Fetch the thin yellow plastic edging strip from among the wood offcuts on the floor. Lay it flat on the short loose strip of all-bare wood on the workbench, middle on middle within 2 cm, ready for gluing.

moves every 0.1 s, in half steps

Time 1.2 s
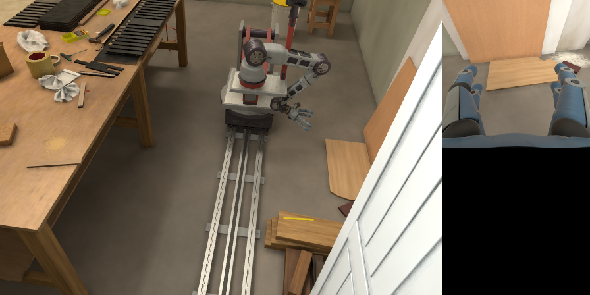C544 R651868694590532471470498405126t518426647i518574647m482574647r482426647e653775718

hold
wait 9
R495506497503498507500t500504500i500496500m500496500r500504500
R489514495502494514500t500507500i500493500m500493500r500507500
R483522493504492522500t500510500i500490500m500490500r500510500
R480528491506490529500t500510500i500490500m500490500r500510500
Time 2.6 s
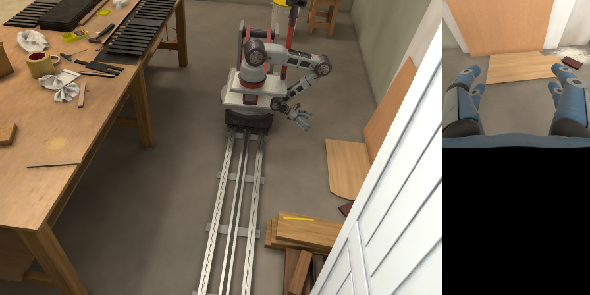C544 R648871693588541475474497404117t518433647i518566647m482566647r482434647e653774711

R478530489508488533500t500509500i500490500m500490500r500510500
R478530489508488533500t500507500i500490500m500490500r500511500
R477530491507488532500t500505500i500489500m500489500r500511500
R477530491507488532500t500505500i500489500m500489500r500511500
R478530489508488533500t500506500i500489499m500489499r500511498
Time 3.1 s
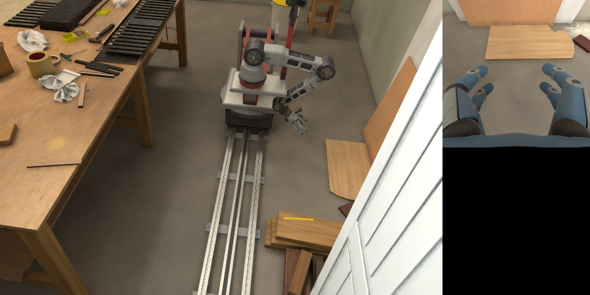C544 R642880691574566486485496401089t518445647i518551647m482551647r482450647e653766689

R478528489508488533500t500507500i500489494m500489494r500511494
R480526491506488529500t500508499i500489489m500489489r500511489
R484522491505490523500t500509497i500489486m500489486r500510486
R487518494506494519500t500509494i500490489m500490489r500510489
R492512494504496515500t500509491i500490494m500490494r500510494
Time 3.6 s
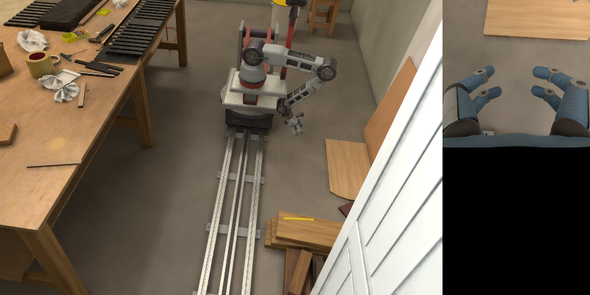C544 R637886689558581496494499400061t518456645i518534635m482534635r482466634e650758674

Rt500509488i500490498m500490498r500510498
R498502499t500510489i500490499m500490499r500510499
Rt500509494i500494500m500494500r500505500
Rt500507498i500495500m500495500r500505500
Rt500506499i500497500m500497500
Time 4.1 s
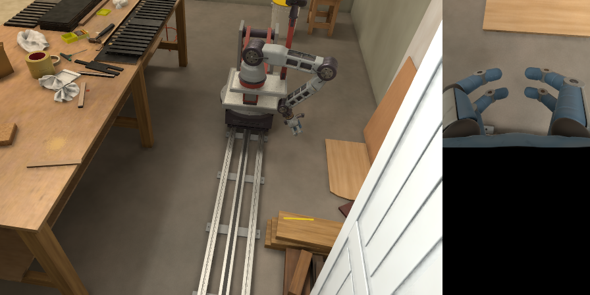C544 R636888688554584498496500400032t518472631i518521631m482521631r482479631e650756673

Rt500505500 B503500500
Rt500506500 B509500500
Rt500506500 B516500500
Rt500503498i500495498m500495498r500505498 B523500500
Rt500501500i500500499m500500499r500501500 B530500500
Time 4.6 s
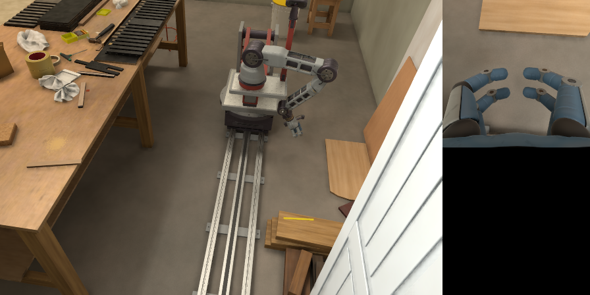C544 R635888682554584498495500400021t518481630i518518630m482518630r482482630e649756667

Rt500501500i500501500m500501500 B537500499
Rr500498501 B543500499
Ri500501501m500501501 B548500499
B553500500
B557500500
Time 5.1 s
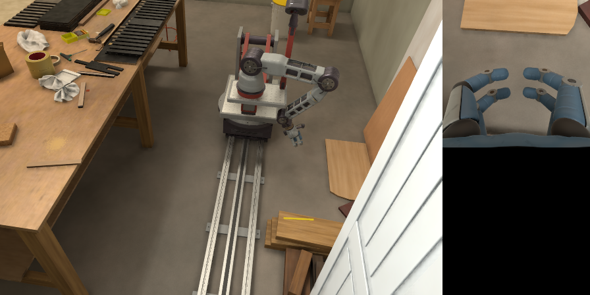C544 R631888659554584497495500400021t518482630i518519631m482519631r482482631e645756644

B562500500
B565500499
B568500499
B571500499
B573500499
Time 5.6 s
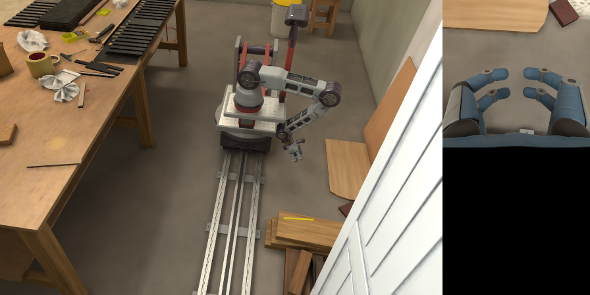C544 R626888623554584497495500400021t518482630i518518631m482518631r482482631e640756608

B573500499
B573500500
B573500500
B572500499
B570500499
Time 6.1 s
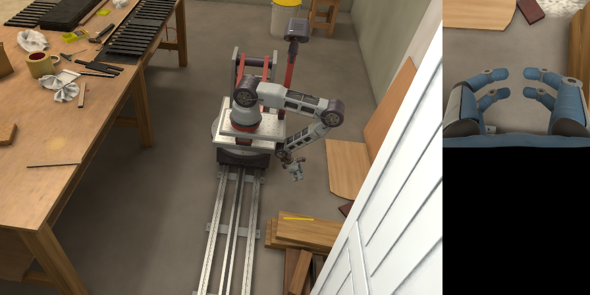C544 R620888584554584497495500400021t518482630i518518631m482518631r482482631e633756569

B568501499
B565501499
B561500499
B557500500
B552500500
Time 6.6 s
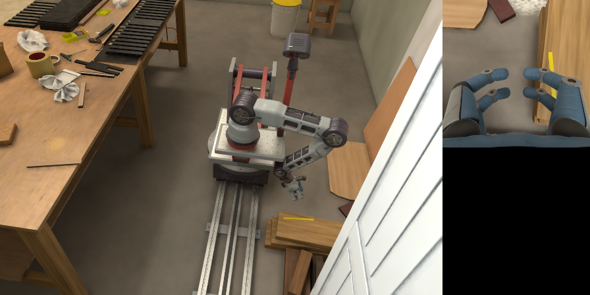C544 R614888550554584497495500400021t518482630i518518631m482518631r482482631e628756535

B547500500
B541501499
B535501499
B528500500
B522500500
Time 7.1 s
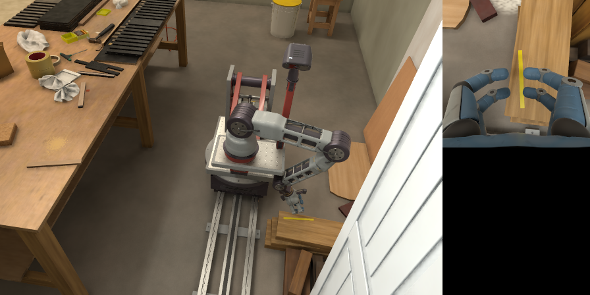C544 R611888531554584497494500400021t518482630i518518631m482518631r482482631e625756514

B515500500
B508500500
hold
hold
hold
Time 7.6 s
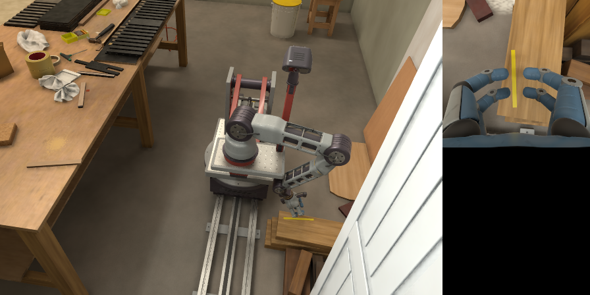C544 R611888525554584497494500400021t518482630i518518631m482518631r482482631e624756510

hold
R512514501
R524530505
R528546505
R528556505
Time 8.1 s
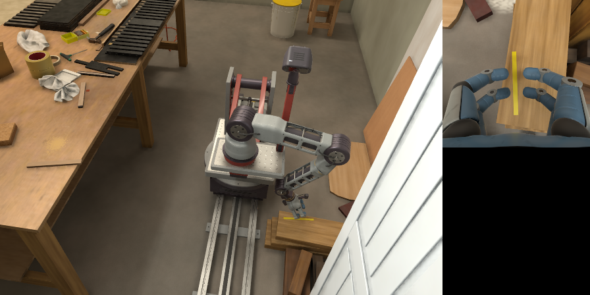C544 R615893526554584497494500400021t518482630i518518631m482518631r482482631e625760514

R524558505
R515550503
R506538502
R503526500500498500500
hold
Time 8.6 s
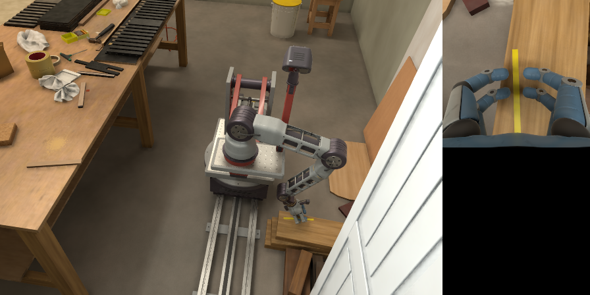C544 R618905527554584497495500400021t518482630i518518631m482518631r482482631e625770517

hold
R499500502
hold
hold
hold
R500502500t500501500i500499500m500499500r500501500
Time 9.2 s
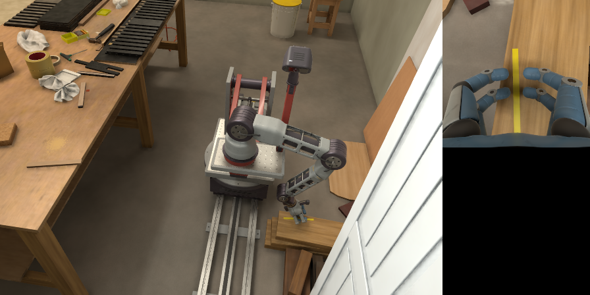C544 R618906527554584497495500400021t518482630i518518631m482518631r482482631e625770516

R500506500t500503499i500495498m500495498r500505498
R502510501499502502500t500501500i500499500m500499500r500501500
R502512501t500502499i500496498m500496498r500504498
R500510500500500500500t500500501i500501501m500501501r500499501
R498510499
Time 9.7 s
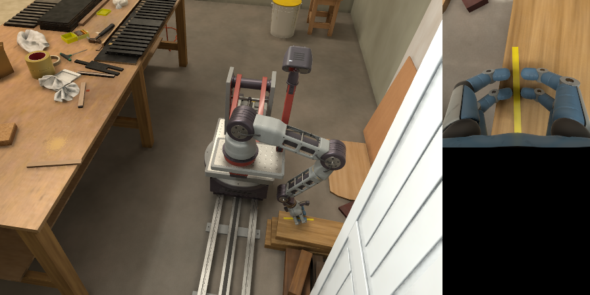C544 R619908527554584497495500400016t518484630i518515630m482515629r482485629e625772518

R500500500
Rr500498502
Rm500502502r500498502
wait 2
Rm500502502
Rt500502500i500498500m500500501r500501501
Rt500506500i500495500m500496501r500504501
hold
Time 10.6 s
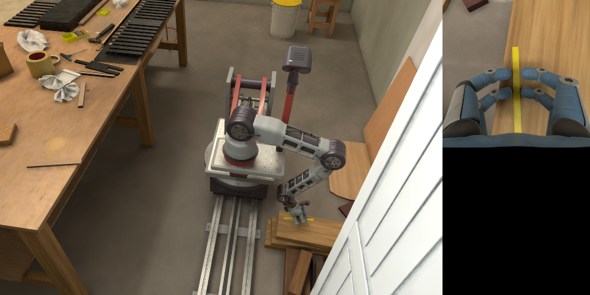C544 R618908527554584497495500400011t518487631i518514631m482514630r482486630e625771518

Rt500504500i500495500m500495500r500505500
Rt500504500i500495500m500495500r500505500
Ri500495500m500495500r500505500
Rt500504500i500495500m500500501r500500501
Rt500504500i500495500m500500499r500500499
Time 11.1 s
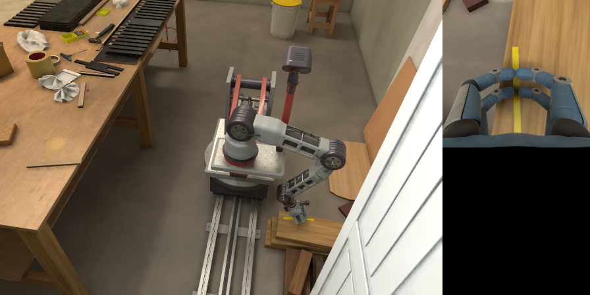C544 R618908527554584497495500400000t518493631i518507631m482511631r482489631e625771518

Rt500500499i500499499m500498499r500502499
Rt500501497i500497497m500495497r500506497
Rt500500498m500496499r500505499
Rt500501499i500497498m500494498r500506498
Ri500499500m500496499r500504499
Ri500499499
R500496500r500504498
R500486497
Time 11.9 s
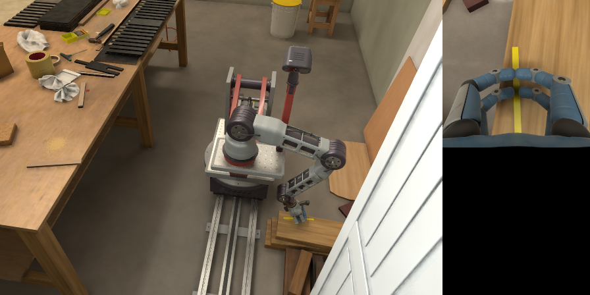C544 R618907527554584497495500400000t518493630i518506629m482511631r482489631e625771518

R499470494500502500500
R500456490500506500500
R499440474500508500500
R495430459500512500500
R493426441500518500500
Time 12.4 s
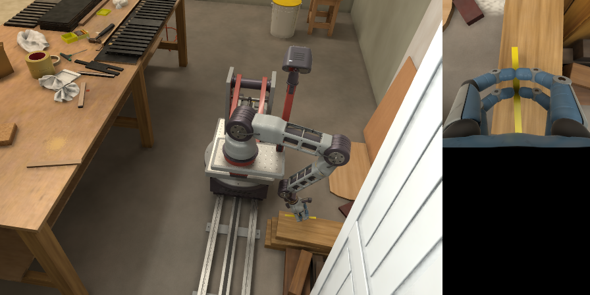C544 R617892520553584493487500401000t518493630i518506629m482511631r482489631e625758512

R491430423500520500500
R491438410500522500500
R488446406500522500500
R488456410500520500500
R490466417500520500500
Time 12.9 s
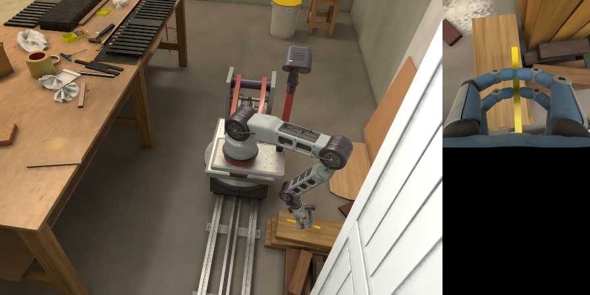C544 R614878496551584483468500405000t518493630i518506629m482511631r482489631e613739489

R492476433500516500500
R493482451498510499500
R497490473498506499500
hold
R501500498
hold
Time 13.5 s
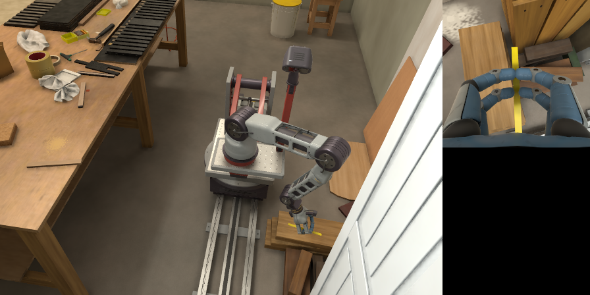C544 R613874487550584479461500408000t518493630i518506629m482511631r482489631e606734481

R500498497
R492486484502506501500
R483470466502512501500
R471452445503518502500
R458438431505522503500
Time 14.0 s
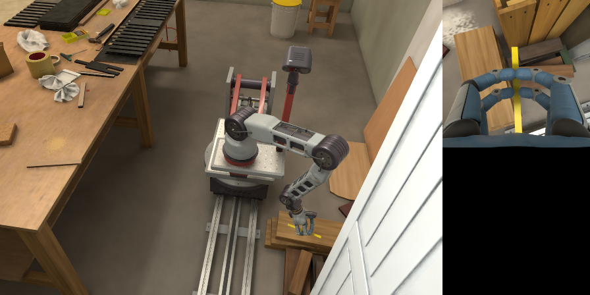C544 R610868480548585476454501411000t518493630i518506629m482511631r482489631e600726476

R450426422503526502500
R444420421503528502500
R438418422502528504500
R436416425502528504500
R433416428503528502500
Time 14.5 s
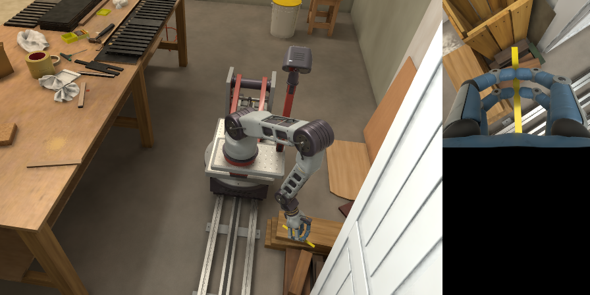C544 R596849461540586469435502424000t518493630i518506629m482511631r482489631e577700469

R432414430502528501500
R432414434500528503500
R430412436500528503500
R426412438499528502500
R423412443499528502500
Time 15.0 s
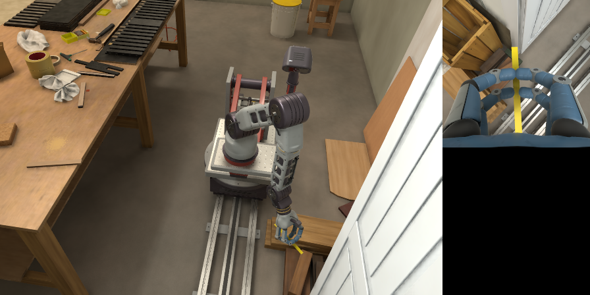C544 R575824441528587460416502445000t518493630i518506629m482511631r482489631e552676477

R421412449498528503500
R420412450496530502500
R418412454497530500500
R414412456497530500500
R411414459496530502500
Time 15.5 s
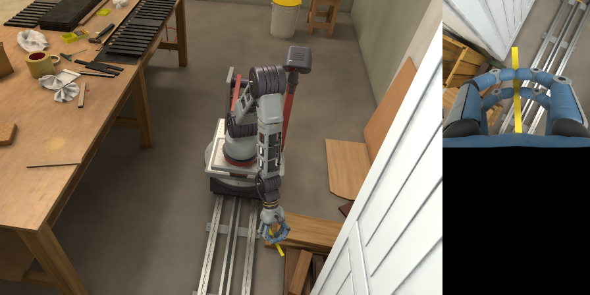C544 R555803429517586453406501467000t518493630i518506629m482511631r482489631e535660494

R410416461496530502500
R409416462497530500500
R405416464496532499500
R401418466494532501500
R397420469497530500500
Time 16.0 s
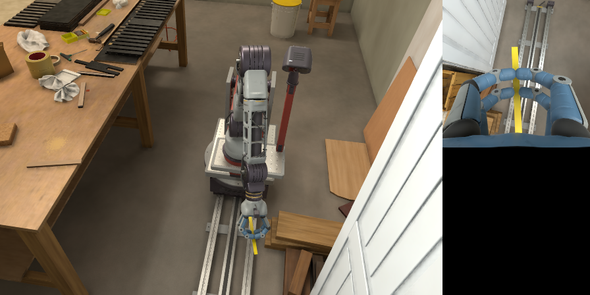C544 R528778419502584446400500497000t518493630i518506629m482511631r482489631e525652510

R393420471497530500500
R391422474497532500500
R390426478497532500500
R389428480499532502500
R388430484499530502500
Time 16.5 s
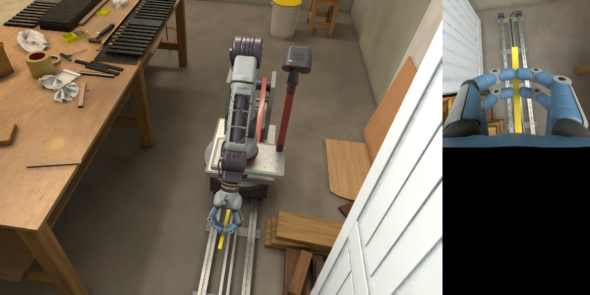C544 R499758412487583446403501526000t518493630i518506629m482511631r482489631e520649519

R389432487499530502500
R387436490499530502500
R384440494499530502500
R384442498499530502500
R383444503499530502500
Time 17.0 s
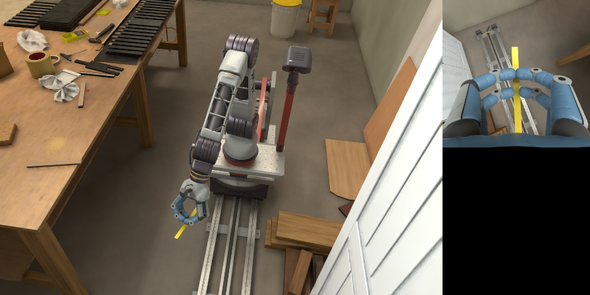C544 R468741410473583451414502551000t518493630i518506629m482511631r482489631e515650520

R382448507499530502500
R381452511499530502500
R381454516499528502500
R378456519500528500500
R378460523502528501500
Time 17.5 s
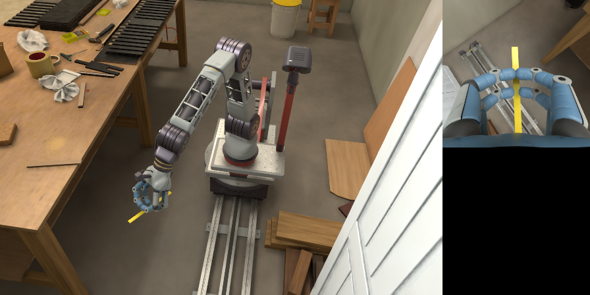C544 R436728413461583459430502572000t518493630i518506629m482511631r482489631e507652516

R380464527502528501500
R381468533500528503500
R380472537502528501500
R379476542502526501500
R380482545502526501500
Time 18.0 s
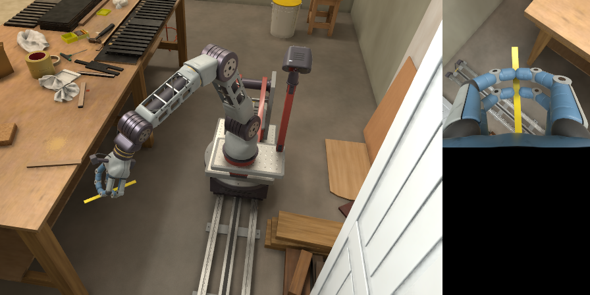C544 R403719423452583472450501587000t518493630i518506629m482511631r482489631e494657511

R382484549502524501500
R382488551500524500500
R383492557500524500500
R385498561502524501500
R388502565502522501500
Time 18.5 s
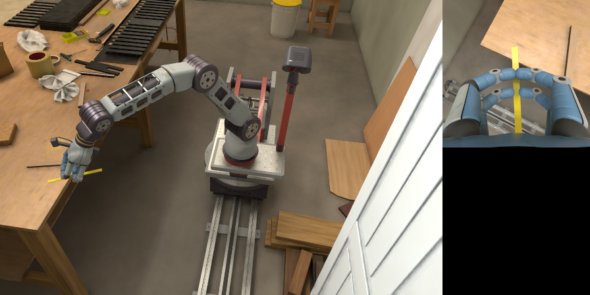C544 R372716437448584483471501596000t518493630i518506629m482511631r482489631e477665507

R392506566502522501500
R402510562502520501500
R416512556502516501500
R435510547500512500500
R451508538500510500500
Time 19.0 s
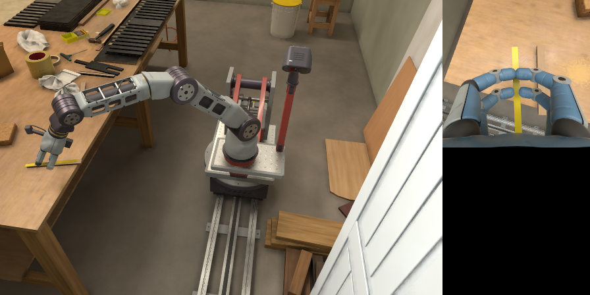C544 R349718452447584492486500599000t518493630i518506629m482511631r482489631e460677506

R466508527
R477506518502504501500
R489502509
hold
hold
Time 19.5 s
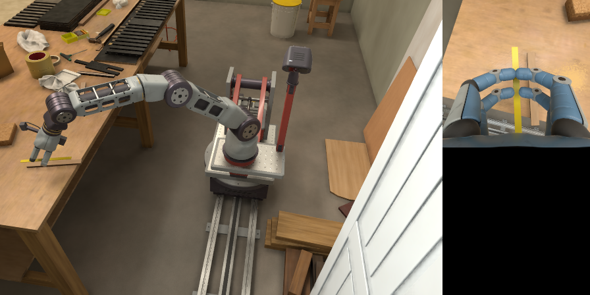C544 R342720458446584495490500600000t518493630i518506629m482511631r482489631e456680507

hold
R498508513
R496518529
R494530543
R493540544497502500500
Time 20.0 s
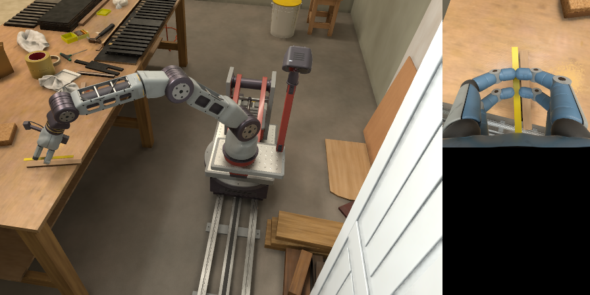C544 R341725464446584495490500600000t518493630i518506629m482511631r482489631e457678510

R494546535
R498542523
R500534510
R499524504
hold
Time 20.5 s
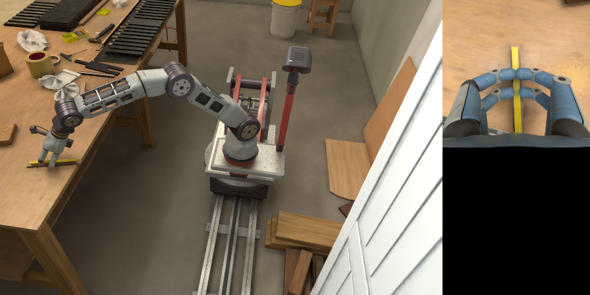C544 R340733468446584495491501600000t518493630i518506629m482511631r482489631e458676513

R500504500
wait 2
R500502500
R499506502
R499510502
R500510500
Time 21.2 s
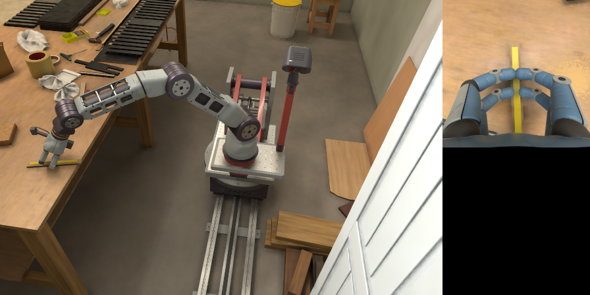C544 R340735469446584495491501600000t518493630i518506629m482511631r482489631e458676513

R500510500
R500500500
hold
Rm500496498
hold
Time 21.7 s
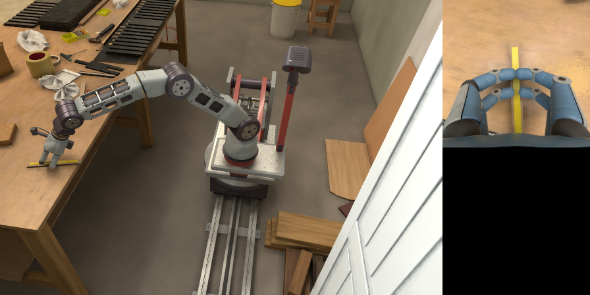C544 R340735469446584495491501600000t518493630i518506629m482511631r482489631e458676513

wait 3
Rt500498500i500501500m500498499r500502499
Rt500493501i500507501m500503500r500497500
Rt500491501i500511501m500506500r500494500
Rt500492501
Rt500496500
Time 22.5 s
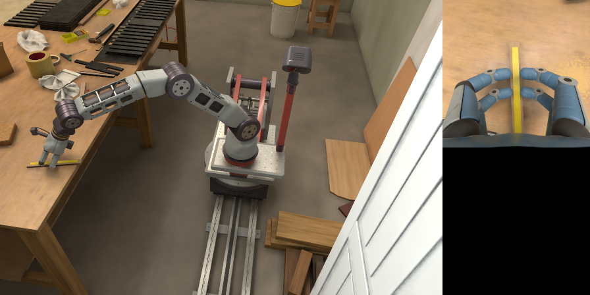C544 R340735469446584495491501600015t518484631i518515630m482516631r482484631e458676513

hold
hold
R500498500
R500494500t500497500i500503500m500503500r500497500
R500488500t500499500i500501500m500501500r500499500
R503476500t500496500i500504500m500504500r500496500
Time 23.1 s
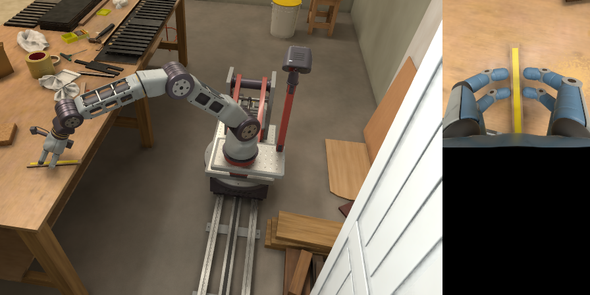C544 R340734469446584495491501600022t518481631i518519631m482519631r482481631e458676513

R504462501t500499500i500501500m500501500r500499500
R507444500t500496500i500504500m500504500r500496500
R512434501t500499500i500501500m500501500r500499500
R522426501t500496500i500504500m500504500r500496500
R529424501t500499500i500501500m500501500r500499500
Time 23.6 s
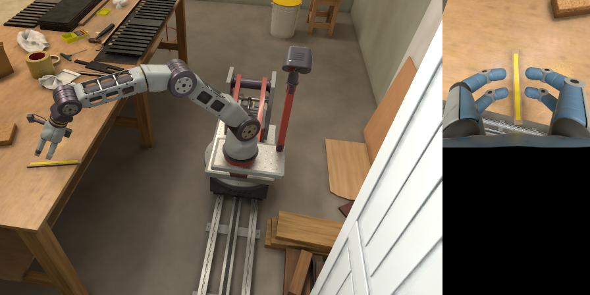C544 R342721469446584495491501600028t518478631i518522631m482522631r482479631e461673514

R530432502t500497500i500504500m500504500r500496500
R530446502t500499500i500501500m500501500r500499500
R526464501t500497500i500504500m500504500r500496500
R519476501t500494501i500506500m500506500r500494500
R509490501t500493501i500507500m500507500r500493500
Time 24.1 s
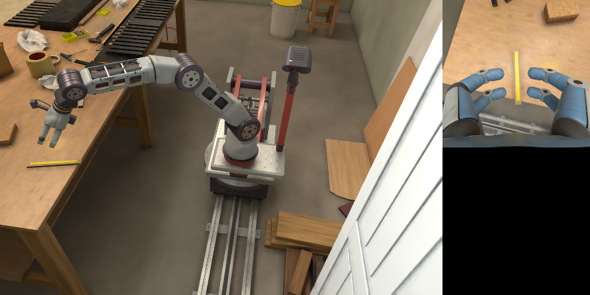C544 R350706469446584495491501600037t518473631i518527631m482527631r482474631e466668515

Rt500495500
hold
hold
hold
hold
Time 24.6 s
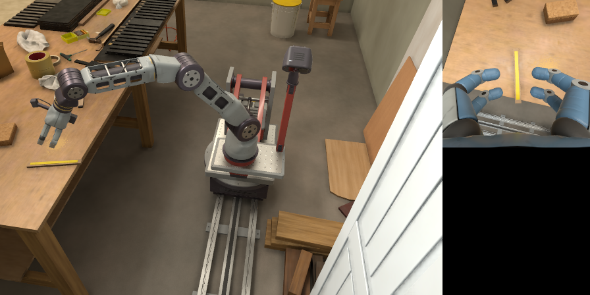C544 R351706469446584495491501600047t518468631i518532631m482532631r482469631e467668516

hold
hold
hold
hold
hold
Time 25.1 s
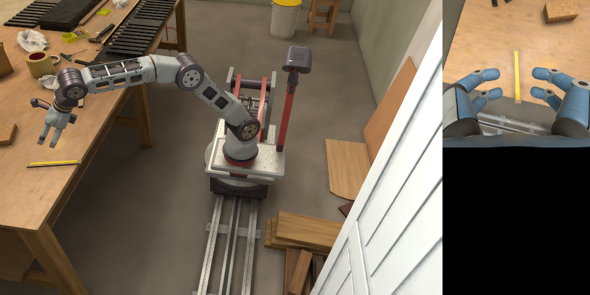C544 R351706469446584495491501600047t518468631i518532631m482532631r482469631e467668516

done
